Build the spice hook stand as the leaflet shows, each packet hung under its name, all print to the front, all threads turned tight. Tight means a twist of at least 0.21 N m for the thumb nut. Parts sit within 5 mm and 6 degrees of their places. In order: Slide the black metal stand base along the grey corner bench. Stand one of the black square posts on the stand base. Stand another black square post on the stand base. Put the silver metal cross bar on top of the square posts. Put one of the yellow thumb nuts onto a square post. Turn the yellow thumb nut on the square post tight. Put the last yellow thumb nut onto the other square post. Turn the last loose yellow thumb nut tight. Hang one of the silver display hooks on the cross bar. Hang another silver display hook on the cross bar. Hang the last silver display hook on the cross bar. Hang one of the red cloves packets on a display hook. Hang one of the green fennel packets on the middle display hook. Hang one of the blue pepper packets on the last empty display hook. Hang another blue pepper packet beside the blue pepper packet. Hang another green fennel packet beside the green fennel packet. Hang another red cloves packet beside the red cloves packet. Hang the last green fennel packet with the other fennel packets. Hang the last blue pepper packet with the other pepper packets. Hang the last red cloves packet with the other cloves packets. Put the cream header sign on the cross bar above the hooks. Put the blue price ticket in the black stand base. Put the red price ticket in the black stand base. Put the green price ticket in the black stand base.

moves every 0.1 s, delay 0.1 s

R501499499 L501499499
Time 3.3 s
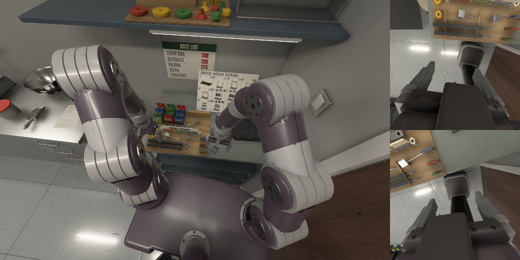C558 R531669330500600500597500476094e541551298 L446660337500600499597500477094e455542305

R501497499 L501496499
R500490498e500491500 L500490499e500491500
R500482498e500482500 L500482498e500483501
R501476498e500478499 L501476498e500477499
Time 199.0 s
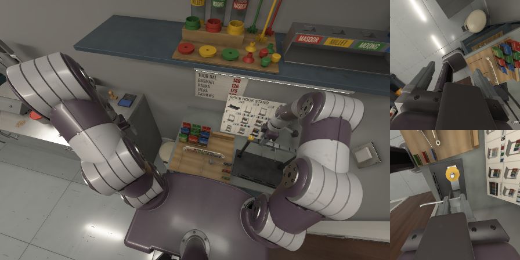C558 R595672342500600500532500595026e577563300 L418651332500600500581500559094e445540296

R500499498
hold
hold
hold
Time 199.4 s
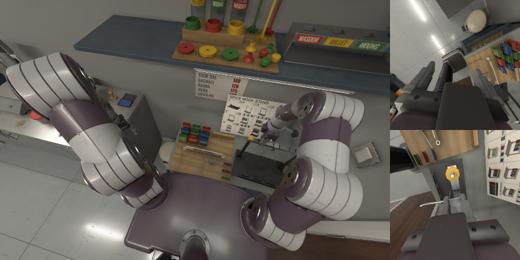C558 R595672342500600500532500595026e577563300 L418651332500600500581500559094e446540296

hold
hold
R499499499
hold
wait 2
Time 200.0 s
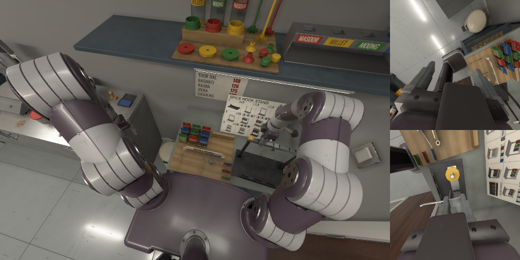C558 R595672342500600500532500595026e577563300 L418651332500600500581500559094e445540296

R501499500
R501500502
R501500504501501500500
R501501503
R500503500
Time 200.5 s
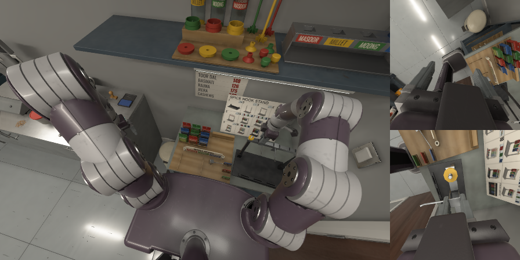C558 R595673343500600500533500594026e577564300 L418651332500600500581500559094e445540296

R500504499
R500505499
R500505499
R500505498
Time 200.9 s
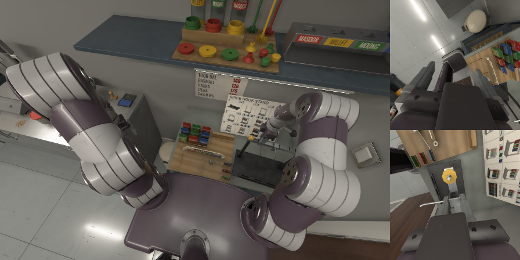C558 R595675344500600501533500594026e577565301 L418651332500600500581500559094e445540296

R500504497
R500504497
R500505498
R500505498
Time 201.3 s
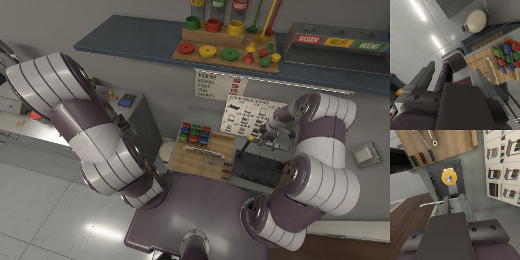C558 R595677343500600501533499594026e578566302 L418651332500600500581500559094e445540295

R500505498
R500504498
hold
R500500499
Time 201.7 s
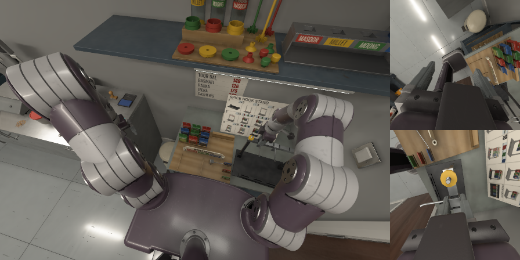C558 R595679343500600501533499594026e578568303 L418651332500600500581500559094e445540295

hold
hold
R500500499500500500512
hold
hold
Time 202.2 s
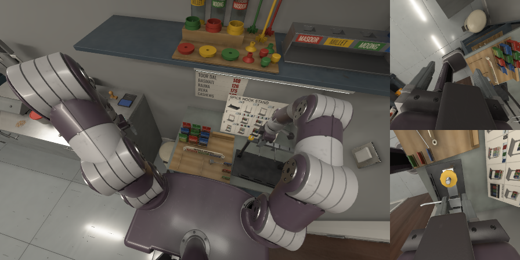C558 R595680343500600501533499594038e578568303 L418651332500600500581500559094e445540296

hold
hold
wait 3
R500496499
R500485499
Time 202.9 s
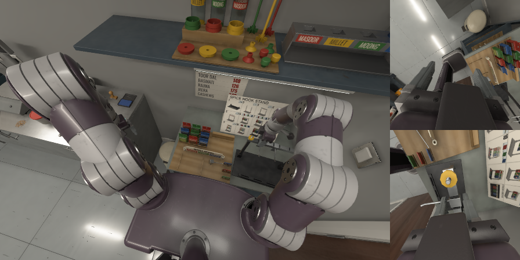C558 R595680343500600501533499594038e578568303 L418651332500600500581500559094e445540296

R496475494500502500500
R484472481500507500500
R471477468499513500500
R459490460499518500500
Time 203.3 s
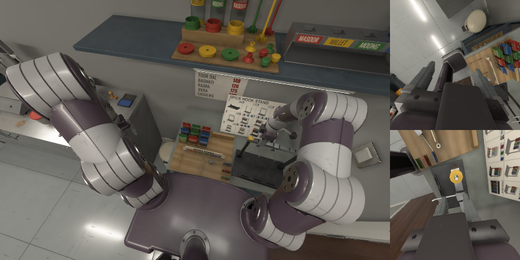C558 R590670338500600501540499592038e575561297 L418651332500600500581500559094e445540295

R454507463499521500500
R455527477499521501500
R457542493499521502500
R460550503499522503500
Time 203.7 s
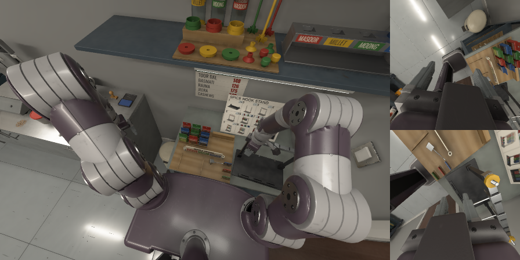C558 R572676327500600500566500575038e566556294 L419651332500600500581500559094e446540297

R462553507499523505500
R461553508498525509500
R460552507497528514500
R462548507497529517500
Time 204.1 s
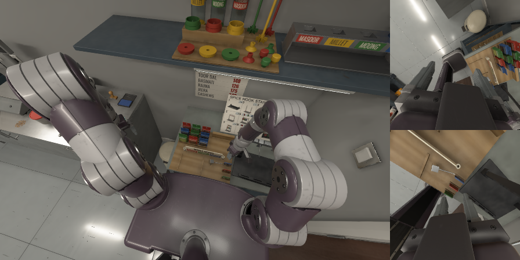C558 R554699329491600498588509547038e559574306 L418651332500600500581500559094e446540295

R464545507496528518500
R466543507495526519500
R470539506495522517500
R478532504497514511500
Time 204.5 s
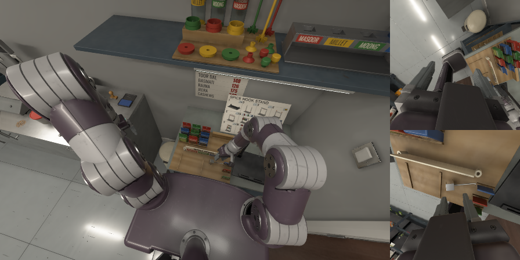C558 R539719333465594498593535508038e558597310 L418651332500600500581500559094e446540296

R486523501500506505500
R494511499501502502500
hold
R500500499
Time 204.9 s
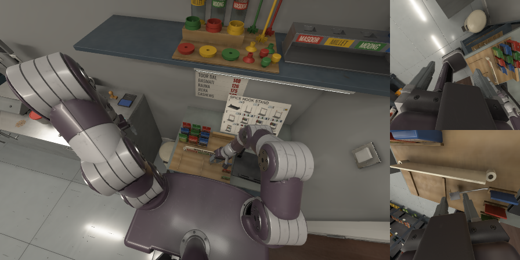C558 R533727334459591500591541499038e557609310 L418651332500600500581500559094e446540295

hold
hold
hold
hold
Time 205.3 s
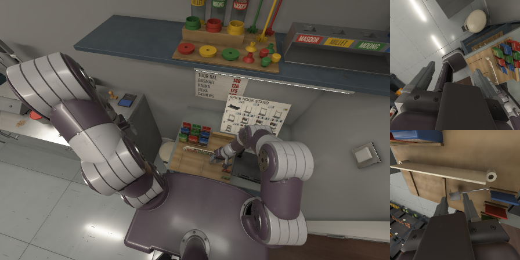C558 R533727334458591500591542499038e557609311 L418651332500600500581500559094e446540296

hold
R500501500501501500500
R500503501501502500500
R499505500
R497507499
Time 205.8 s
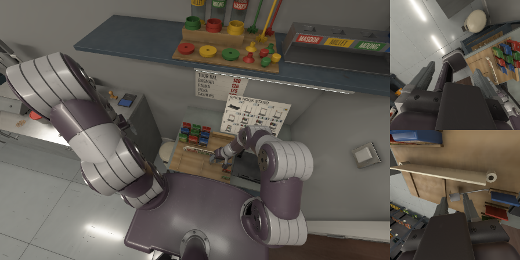C558 R533728334459591502591542498038e557610310 L418651332500600500581500559094e446540296

R496508500
R496509499
R497507499
R498505498500501501462
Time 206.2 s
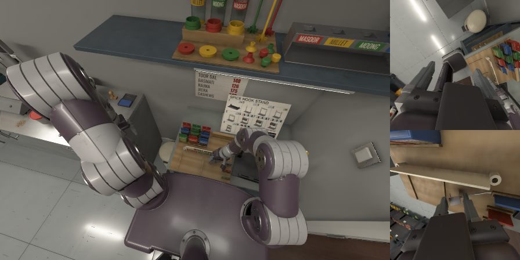C558 R531732335459591502591542498038e555614310 L418651332500600500581500559094e446540295

R499502499
R500500499501500500500
hold
R501500499500500500500
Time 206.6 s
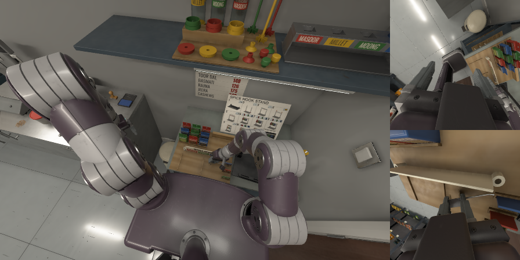C558 R530733335458591502591542497026e555616310 L418651332500600500581500559094e446540296

hold
hold
hold
R500498499
R501489498
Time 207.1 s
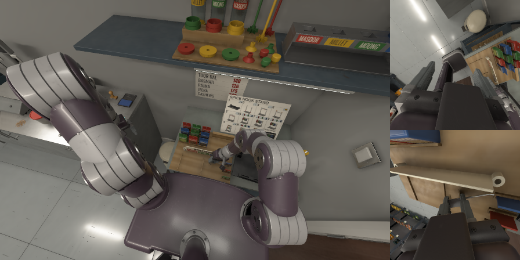C558 R531733335458591502591542497026e555616310 L418651332500600500581500559094e446540296

R501477498
R501461499
R504449498499502500500
R515444498498507499500
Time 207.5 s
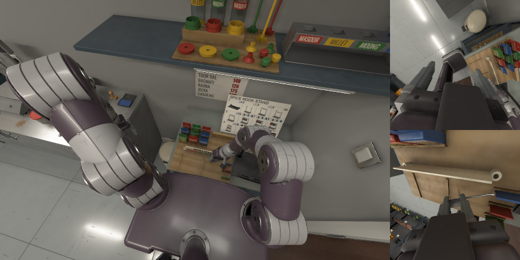C558 R531724334458591503591542497026e555606309 L418651332500600500581500559094e446540295

R526446498496513498500
R536450497494519497500
R542454497493523496500
R545455497494524495500
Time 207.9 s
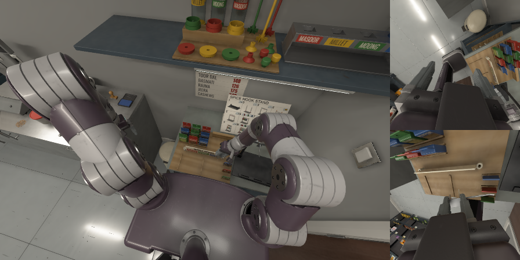C558 R541700334462592506590539478026e561583304 L418651332500600500581500559094e446540296

R546455496494524495500
R546457496493525496500
R548459496493526496500
R551462496493527495500
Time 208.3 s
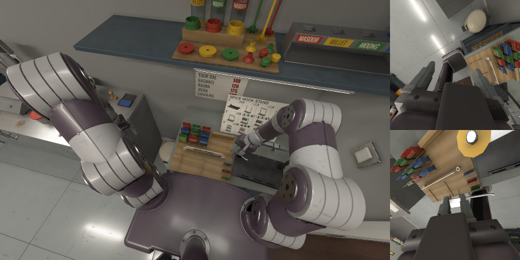C558 R560681333471595511577530444026e569564297 L418651332500600500581500559094e446540296

R554465495493528495500
R557471495493530495500
R561477495492531495500
R563486494492531495500
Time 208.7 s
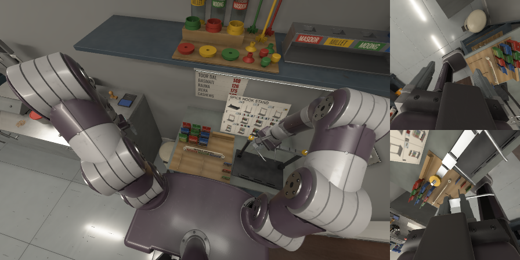C558 R583666331481598512548519414026e576552290 L418651332500600500581500559094e446540296

R565494494493532495500
R565501494493531494500
R564507494493530494500
R562509494494529494500
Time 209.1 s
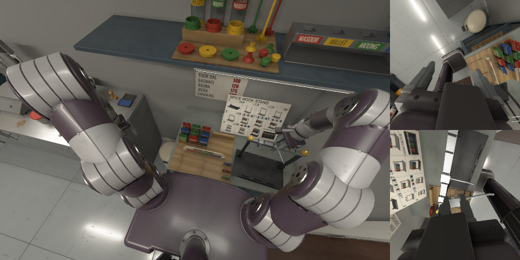C558 R610663329491599507504507400026e587554290 L418651332500600500581500559094e445540296

R557510494495525494500
R538514498496516496500
R519517502498508498500
R507511502500503498500
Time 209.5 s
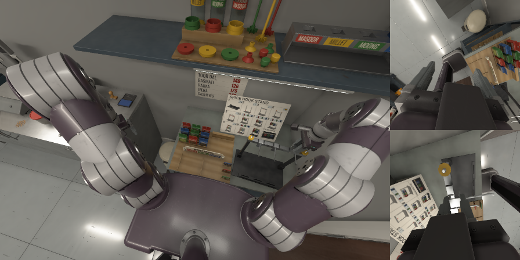C558 R632668328498600500470500405026e598562293 L418651332500600500581500559094e445540296

R501504500
hold
hold
hold
